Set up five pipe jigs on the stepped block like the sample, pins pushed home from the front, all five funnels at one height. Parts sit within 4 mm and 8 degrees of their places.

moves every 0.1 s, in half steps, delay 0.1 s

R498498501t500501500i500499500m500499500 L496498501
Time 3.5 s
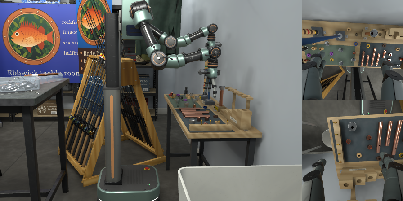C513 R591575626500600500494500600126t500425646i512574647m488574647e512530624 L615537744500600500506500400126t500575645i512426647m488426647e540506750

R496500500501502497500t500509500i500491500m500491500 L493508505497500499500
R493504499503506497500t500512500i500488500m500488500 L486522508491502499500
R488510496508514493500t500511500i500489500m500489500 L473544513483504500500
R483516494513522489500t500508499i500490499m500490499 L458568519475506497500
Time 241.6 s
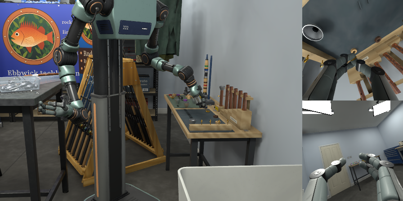C513 R391570518464455418407528525031t500475645i512523647m488523647e392524590 L586598639556583504546465581000t500505644i512499645m488498646e501529692

L531488563509504462500
L530486564509504464500
L530484564509506464500m500507497
L530482565509506464500
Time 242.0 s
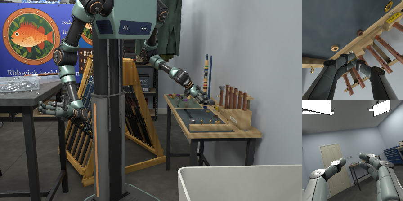C513 R391570518464455418407528525031t500475645i512523647m488523647e392524590 L593595653577564507536448577000t500505644i512499645m488498646e500523701

L531480567509506464500
L533478571509506462500
L533478571509506464500
L533476573507508465500
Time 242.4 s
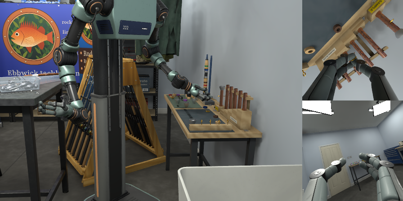C513 R391570518464455418407528525031t500475645i512523647m488523647e392524590 L601590668591540506524435572000t500505644i512499645m488498646e503517708

L536476568507510465500
L537480550505510474500
L541484533502508484500
L535490516503504490500
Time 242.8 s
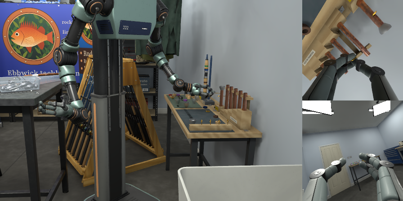C513 R391570518464455418407528525031t500475645i512523647m488523647e392524590 L610585683599516499512426567000t500505644i512499645m488498646e511514712

L526494505
hold
hold
hold
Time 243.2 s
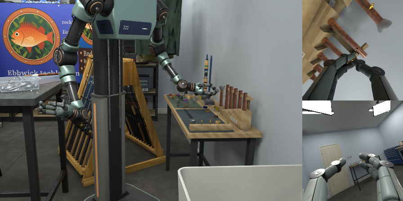C513 R391570518464455418407527525031t500475645i512523647m488523647e392524590 L614584685599513498511425566000t500505644i512499645m488498646e514515712

hold
hold
L505500502500496500500
L510502504499494498500
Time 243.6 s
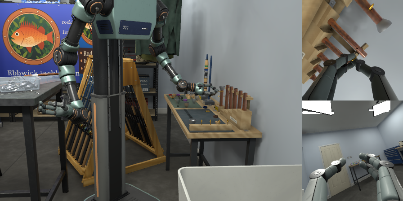C513 R391570518464455418407528525031t500475645i512523647m488523647e392524590 L614584685599513499511426566000t500505644i512499645m488498646e514515712

L514502507499494498500
L518500508499494498500
L518500508499494498500
L517500504
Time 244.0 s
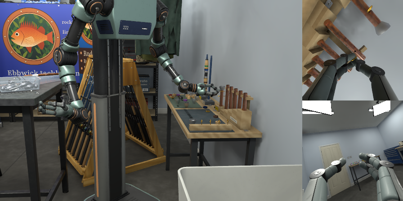C513 R391570518464455418407528525031t500475645i512523647m488523647e392524590 L618584687599511503506426567000t500505644i512499645m488498646e515516710

L511500500
L506498500
hold
L501498497
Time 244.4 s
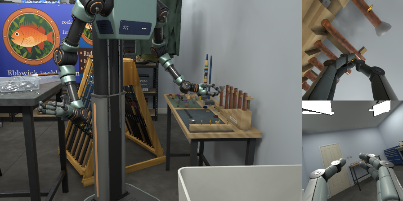C513 R391570518464455418407527525031t500475645i512523647m488523647e392524590 L620585688599511504506426567000t500505644i512499645m488498646e517517709

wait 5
L499498498
hold
hold
L504498499
L508498499
L517498500
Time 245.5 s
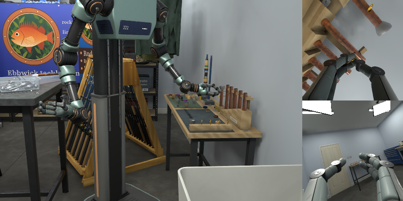C513 R391570518464455418407528525031t500475645i512523647m488523647e392524590 L620584687599511504506426567000t500505644i512499645m488498646e517517709

L524498501
L526498500
L524498501
L519498499
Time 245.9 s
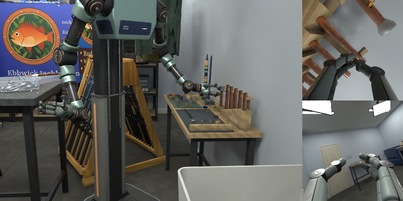C513 R391570518464455418407528525031t500475645i512523647m488523647e392524590 L625584688599511504505426567000t500505644i512499645m488498646e520518708

L511500500
L504500500
L501498497
hold
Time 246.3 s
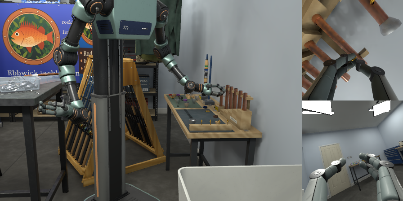C513 R391570518464455418407527525031t500475645i512523647m488523647e392524590 L628585688599511504506426567000t500505644i512499645m488498646e522518707

L499498498
Lt500494497i500505498m500505497
Lt500498499i500502499m500502499
Lt500501500i500499500m500499500
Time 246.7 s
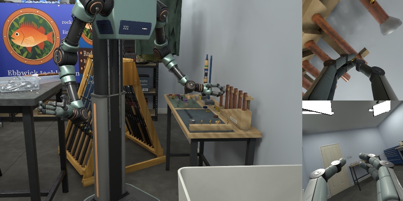C513 R391570518464455418407527525031t500475645i512523647m488523647e392524590 L628584688599511504506426567000t500505644i512499646m488498646e522518707

Lt500502500i500498500m500498500
Lt500503500i500496500m500497500
Lt500504500i500495500m500496500
Lt500510500i500487500m500488500
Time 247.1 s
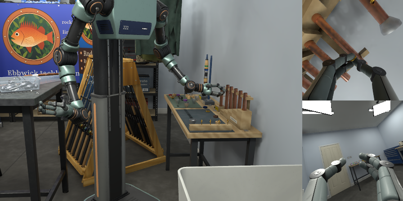C513 R391570518464455418407528525031t500475645i512523647m488523647e392524590 L628584688599511504506426567000t500507644i512496646m488496646e522518707

Lt500509501i500488501
hold
hold
L497498499502500499500t500502500
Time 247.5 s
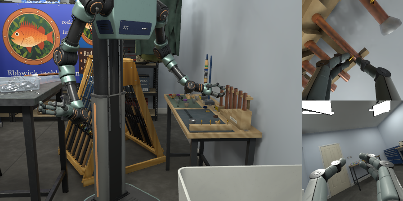C513 R391570518464455418407527525031t500475645i512523647m488523647e392524590 L628584688599511504506426567014t500516645i512485646m488485646e522518707

L490498497511500500500t500501500
L483500496520500503500
L477502496529500502500
L475504497535500501500
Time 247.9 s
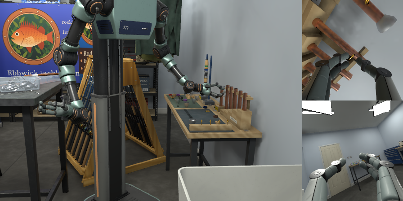C513 R391570518464455418407527525031t500475645i512523647m488523647e392524590 L625585688599511506506417556016t500517645i512484646m488484646e520518707

L481510497538500502500
L488516496538500502500
L492520497538500502500
L494520496538500502500
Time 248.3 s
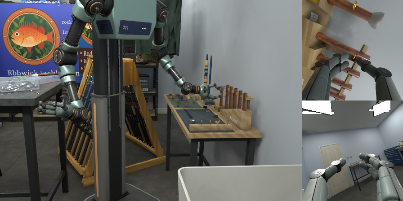C513 R391570518464455418407528525031t500475645i512523647m488523647e392524590 L621588687599511509508405530016t500517645i512484646m488484646e517521704

L499516496531500503500
L502514499527500502500
L509506501516500502500
L512498504
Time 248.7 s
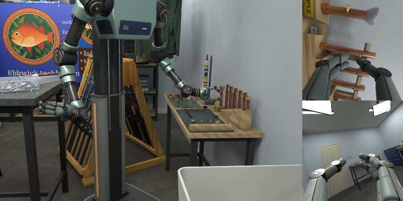C513 R391570518464455418407528525031t500475645i512523647m488523647e392524590 L622591687599510511509401511016t500517645i512484646m488484646e517524701

L514496507
L511496506
hold
hold
